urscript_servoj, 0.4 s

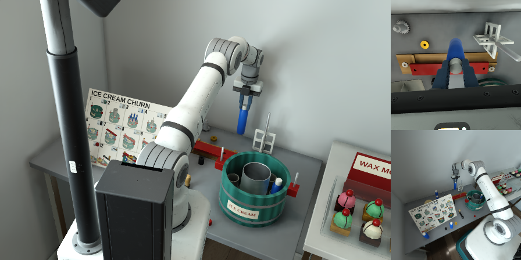R joints 15 62 57 0 61 -5, 750 -180 952, 0 0 -100, -17 -99 0, 21. Torso joints 599. Base. Camera -675 -181 1852, 80 11 -59, 18 -98 6
servoj([0.2548, 1.0852, 0.9933, 0.0003, 1.0639, -0.0859])
rq_move(206)
set_torso([0.599])
set_base([0.000, 0.000, 0.0000])

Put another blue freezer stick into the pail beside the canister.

servoj([0.3060, 0.8735, 1.1944, 0.0002, 1.0742, -0.1000])
rq_move(218)
